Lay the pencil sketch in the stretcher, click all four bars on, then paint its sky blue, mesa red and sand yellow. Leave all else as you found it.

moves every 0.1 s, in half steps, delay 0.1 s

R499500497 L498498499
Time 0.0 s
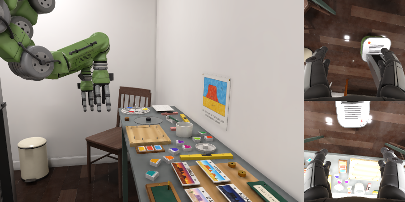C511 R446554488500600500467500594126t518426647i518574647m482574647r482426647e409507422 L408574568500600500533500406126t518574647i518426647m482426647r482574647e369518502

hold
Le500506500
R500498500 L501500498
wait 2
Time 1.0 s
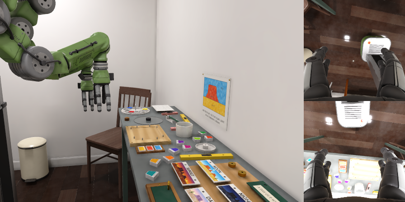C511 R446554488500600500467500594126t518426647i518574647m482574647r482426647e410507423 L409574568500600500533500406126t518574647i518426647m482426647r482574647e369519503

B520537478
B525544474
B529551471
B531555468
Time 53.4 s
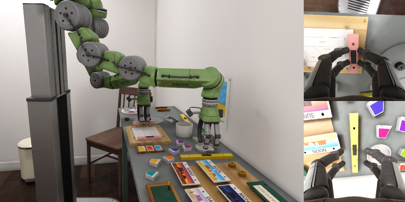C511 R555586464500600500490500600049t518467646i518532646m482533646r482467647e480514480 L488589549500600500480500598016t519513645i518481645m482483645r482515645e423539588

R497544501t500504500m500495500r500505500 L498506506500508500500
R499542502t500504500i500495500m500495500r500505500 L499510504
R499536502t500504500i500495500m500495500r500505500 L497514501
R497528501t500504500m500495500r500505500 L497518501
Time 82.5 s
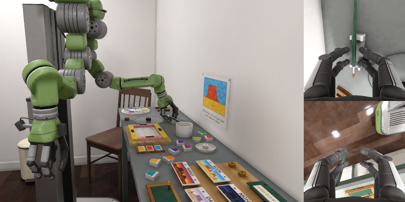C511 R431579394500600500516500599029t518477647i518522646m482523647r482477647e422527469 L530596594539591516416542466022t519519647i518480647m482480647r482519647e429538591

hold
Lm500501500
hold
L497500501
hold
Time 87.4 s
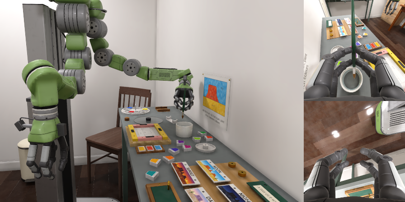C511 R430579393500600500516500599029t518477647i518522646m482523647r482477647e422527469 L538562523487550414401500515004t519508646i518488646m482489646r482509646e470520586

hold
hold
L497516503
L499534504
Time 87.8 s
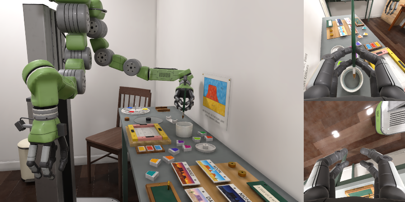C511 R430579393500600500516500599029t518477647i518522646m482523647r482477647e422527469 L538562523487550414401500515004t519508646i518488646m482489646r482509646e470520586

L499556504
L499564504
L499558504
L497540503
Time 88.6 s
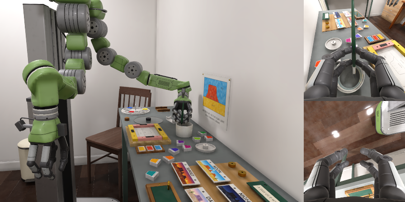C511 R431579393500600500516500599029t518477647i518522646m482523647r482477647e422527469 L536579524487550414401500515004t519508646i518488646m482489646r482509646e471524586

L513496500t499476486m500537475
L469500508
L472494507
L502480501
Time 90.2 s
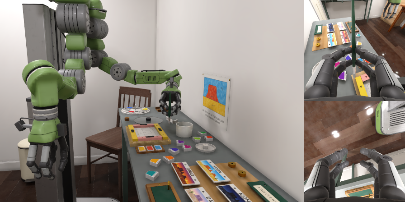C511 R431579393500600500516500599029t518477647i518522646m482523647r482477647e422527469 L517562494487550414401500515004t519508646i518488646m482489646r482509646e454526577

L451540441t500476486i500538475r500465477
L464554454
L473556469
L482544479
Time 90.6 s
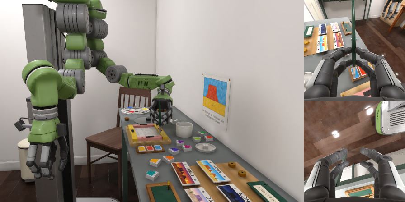C511 R430579393500600500516500599029t518477647i518522646m482523647r482477647e422527469 L507569481487550414401500515003t519508646i518488646m482489646r482509646e449529573

L488526491
hold
hold
L499498502
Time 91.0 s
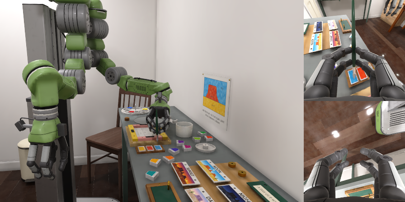C511 R431579393500600500516500599029t518477647i518522646m482523647r482477647e422527469 L505576478487550414401500515003t519508646i518488646m482489646r482509646e449531572

hold
hold
L497512501
L498526499
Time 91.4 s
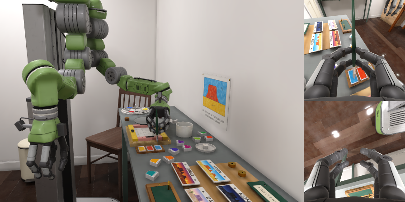C511 R430579393500600500516500599029t518477647i518522646m482523647r482477647e422527469 L505576478487550414401500515003t519508646i518488646m482489646r482509646e449530572

L498530499
L500520500
L501510492
L502502484
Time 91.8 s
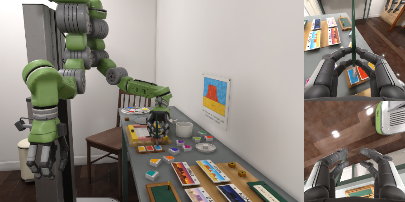C511 R431579393500600500516500599029t518477647i518522646m482523647r482477647e422527469 L505581477487550414401500515003t519508646i518488646m482490646r482509646e450531571

L502500477
L502500477
L500500496
L494500515
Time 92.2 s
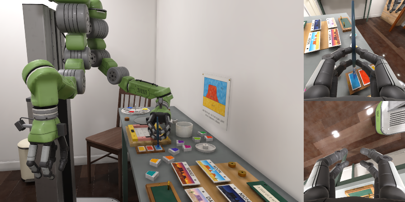C511 R430579394500600500516500599029t518477647i518522646m482523647r482477647e422527469 L506581473487550414401500515004t519508646i518488646m482490646r482509646e452530568

L492500527
L492502527
L496502511500500500500
L501502492
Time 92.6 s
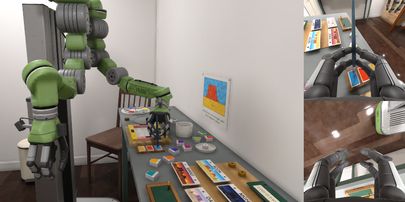C511 R430579393500600500516500599029t518477647i518522646m482523647r482477647e422527469 L505581476487550414401500515003t519508646i518489646m482490646r482509646e450531570

L504500478
L504496478
L501480492
L495460513
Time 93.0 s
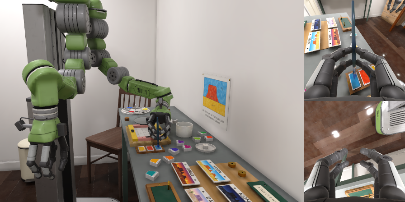C511 R431579393500600500516500599029t518477647i518522646m482523647r482477647e422527469 L506581473487550415401500515003t519508646i518489646m482490646r482509646e452530568

L490444543
Re501498498 L486446572e462514544
L484464590
L482486600
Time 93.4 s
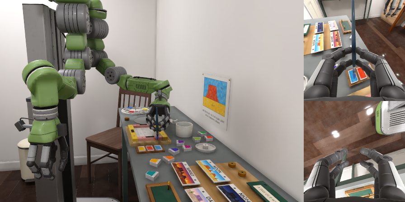C511 R430579393500600500516500599029t518477647i518522646m482523647r482477647e422527469 L505572480488550414401500515003t519508646i518489646m482490646r482509646e447531574

L483498603
L483500603
L481498602
L481500602
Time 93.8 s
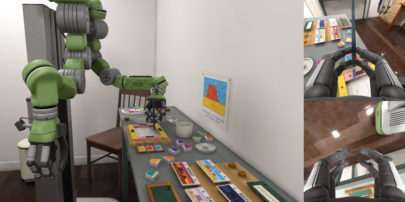C511 R430579394500600500516500599029t518477647i518522646m482523647r482477647e422527469 L502570501488550414401501514003t519508646i518489646m482490646r482509646e438533583

L483506598
L483514592
L488524568
L492530544
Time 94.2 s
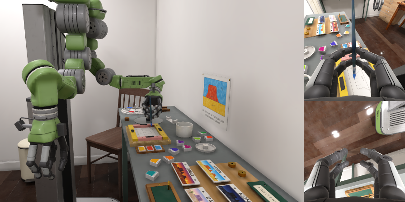C511 R430579394500600500516500599029t518477647i518522646m482523647r482477647e422527469 L498572521488550414401500515003t519508646i518489646m482490646r482509646e430534589

L496522522
hold
hold
L497500501
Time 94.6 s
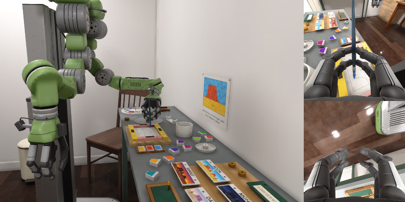C511 R430579393500600500516500599029t518477647i518522646m482523647r482477647e422527469 L497576526487550414401500515003t519508646i518489646m482490646r482509646e429535590

hold
hold
L499506502
L499512502
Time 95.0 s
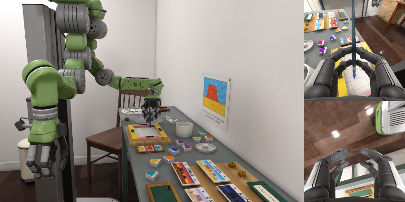C511 R430579393500600500516500599029t518477647i518522646m482523647r482477647e422527469 L497576526487550414401500515003t519508646i518489646m482490646r482509646e429535590

L497514501
L499512502
hold
L499502502
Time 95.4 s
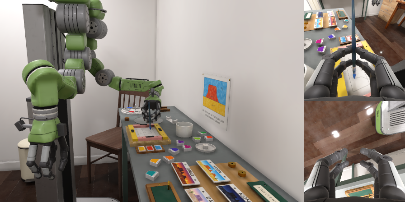C511 R430579393500600500516500599029t518477647i518522646m482523647r482477647e422527469 L497579526487550414401500515003t519508646i518489646m482490646r482509646e430535590

hold
hold
L501502496
L505502487
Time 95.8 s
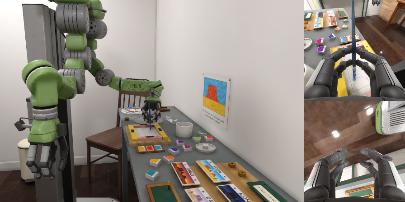C511 R430579393500600500516500599029t518477647i518522646m482523647r482477647e422527469 L497579526487550414401500515003t519508646i518488646m482490646r482509646e430535590

L508500473
L508500462
L508500456i500538474
L507500458
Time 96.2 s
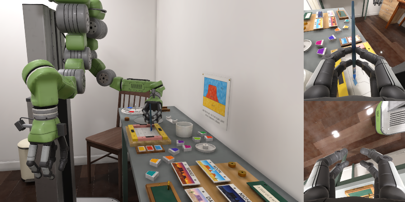C511 R430579394500600500516500599029t518477647i518522646m482523647r482477647e422527469 L499579521487550415401500515003t519508646i518488646m482490646r482509646e432535589

L504500467
L495500479
L492500486
L486500491
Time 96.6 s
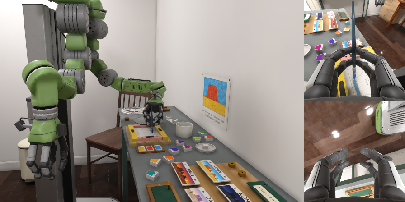C511 R430579393500600500516500599029t518477647i518522646m482523647r482477647e422527469 L500579514487551415401500515003t519508646i518489646m482490646r482509646e434535587

L473500492
L461500490
L456500479
L462500469
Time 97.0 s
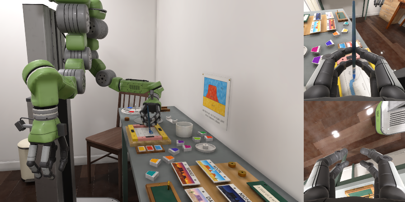C511 R431579393500600500516500599029t518477647i518522646m482523647r482477647e422527469 L495579511487551415401501515003t519508646i518489646m482490646r482509646e431536588

L482500463
L499500461
L507500464
L506500472
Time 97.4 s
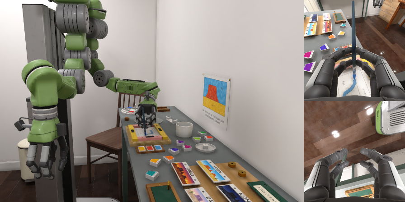C511 R430579393500600500516500599029t518477647i518522646m482523647r482477647e422527469 L491579504487551415401500515003t519508646i518489646m482490646r482509646e429536587

L515500488
L528500504
L544500514
L554500516
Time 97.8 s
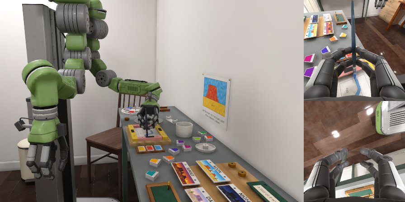C511 R430579393500600500516500599029t518477647i518522646m482523647r482477647e422527469 L495579500487550415401500515003t519508646i518489646m482490645r482510646e433536585

L549500512
L537500510
L515500516
L498500529i500538473m500535477r500464478
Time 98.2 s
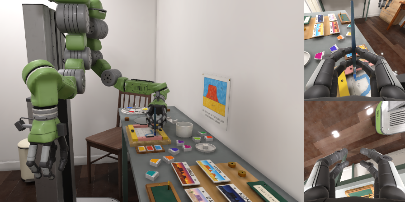C511 R430579393500600500516500599029t518477647i518522646m482523647r482477647e422527469 L504579502487550414401500515003t519508646i518489646m482490645r482510646e441535583

L488502545
L486502555
L483502562
L484502567
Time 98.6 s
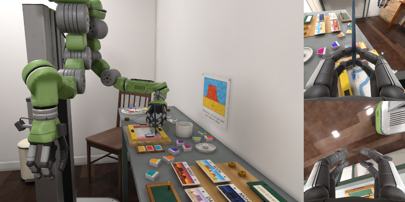C511 R430579393500600500516500599029t518477647i518522646m482523647r482477647e422527469 L504579510487550414401500515003t519508646i518489645m482490645r482510646e439535585

L485502569
L485502569
L484502565
L485502558
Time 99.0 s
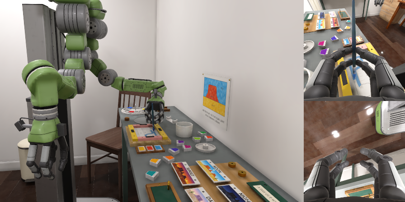C511 R430579393500600500516500599029t518477647i518522646m482523647r482477647e422527469 L501579523488550414401501515003t519508646i518489645m482490645r482510646e434535589

L488502549
L490502537
L483502517
L470502500
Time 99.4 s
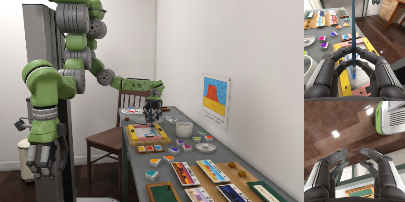C511 R430579393500600500516500599029t518477647i518522646m482523647r482477647e422527469 L499579533487550414401501515003t519508646i518489645m482490645r482510646e431535591

L452502491
L441500491
L445500494
L459500495
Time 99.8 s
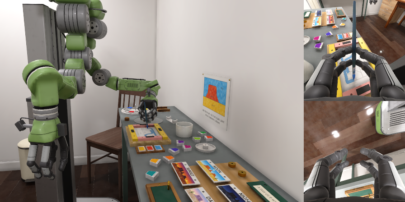C511 R431579393500600500516500599029t518477647i518522646m482523647r482477647e422527469 L491579532487551415401501515003t519508646i518489645m482490645r482509646e423535591

L480502486
L500502477
L520500475
L535500481
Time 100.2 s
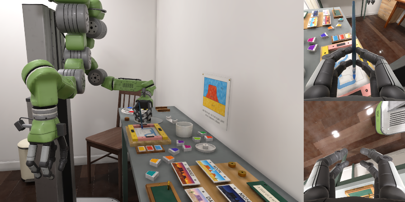C511 R430579394500600500516500599029t518477647i518522646m482523647r482477647e422527469 L486579528487551415401501515003t519508646i518489645m482490645r482510646e419535591

L544500491
L547500500
L535500502
L519500501
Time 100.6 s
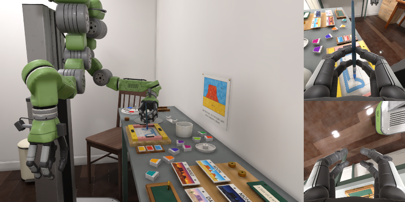C511 R430579393500600500516500599029t518477647i518522646m482523647r482477647e422527469 L495579526487550415401500515003t519508646i518489645m482490645r482510646e428535590

L508500501
L503500503
L509500503
L515500506
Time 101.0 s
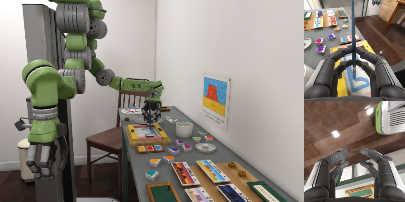C511 R430579393500600500516500599029t518477647i518522646m482523647r482477647e422527469 L498579526487550415401500515003t519508646i518489645m482490645r482510646e431535590

L510500512
L499502519
L482502513
L469502503
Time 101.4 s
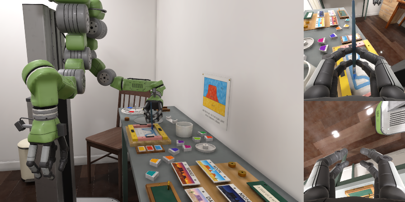C511 R430579393500600500516500599029t518477647i518522646m482523647r482477647e422527469 L500579527487550414401500515003t519508646i518489645m482490645r482510646e432535590

L455500494
L448500491
L451500499
L464500510
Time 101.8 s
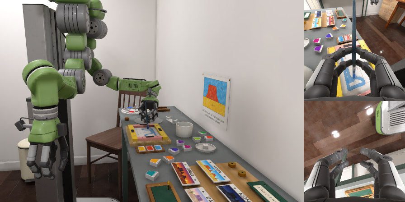C511 R430579394500600500516500599029t518477647i518522646m482523647r482477647e422527469 L492579527487551415401501515003t519508646i518489645m482490645r482509646e425535591

L493502514
L520502510
L539502510
L547500511
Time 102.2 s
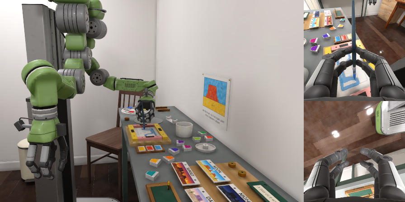C511 R430579393500600500516500599029t518477647i518522646m482523647r482477647e422527469 L490579528487550414401500515003t519508646i518489645m482490645r482510646e423535591

L543500510i500537474m500534478r500464476
L531500507
L513502511
L498502516
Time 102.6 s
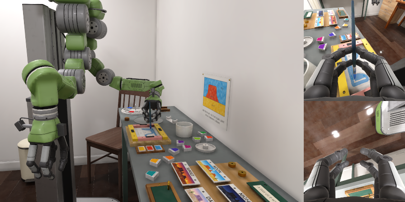C511 R430579393500600500516500599029t518477647i518522646m482523647r482477647e422527469 L498579530487550414401500515003t519508646i518489645m482490645r482510646e431535590

L483502511
L470502501
L455500494
L447500493
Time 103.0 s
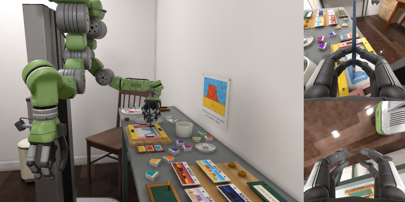C511 R430579393500600500516500599029t518477647i518522646m482523647r482477647e422527469 L496579531487550414401500515003t519508646i518489645m482490645r482509646e429535591

L453500493
L466500494
L482500497
hold
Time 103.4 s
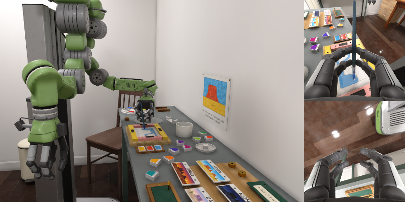C511 R430579393500600500516500599029t518477647i518522646m482523647r482477647e422527469 L488579529487551415401501515003t519508646i518489645m482490645r482509646e420535591

L497500501
hold
hold
Lt500474485i500537475r500465477
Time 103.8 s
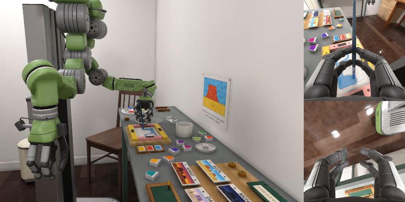C511 R430579393500600500516500599029t518477647i518522646m482523647r482477647e422527469 L487579529487550415401500515003t519508646i518489645m482490645r482509646e420535591

L496496500
L498480495
L504462482
L516458457
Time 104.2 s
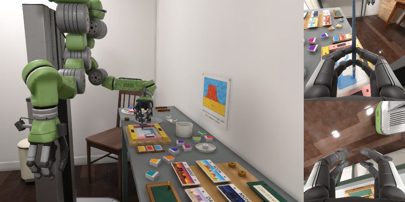C511 R430579393500600500516500599029t518477647i518522646m482523647r482477647e422527469 L487578529487550415401500515003t519508646i518489645m482490645r482509646e419535591

L523464432
L529478417
L532492409
L532498407
